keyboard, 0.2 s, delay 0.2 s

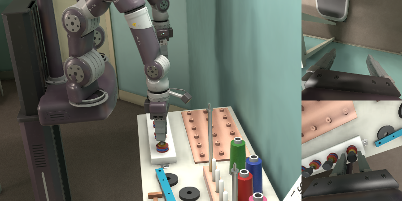R -18 707 1322, 0 100 0, -15 0 -99, 35. L 6 655 1943, 0 100 0, -8 0 100, 94. Base. Camera 776, -3 41 91, 100 7 0

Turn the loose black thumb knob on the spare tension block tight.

R> q24
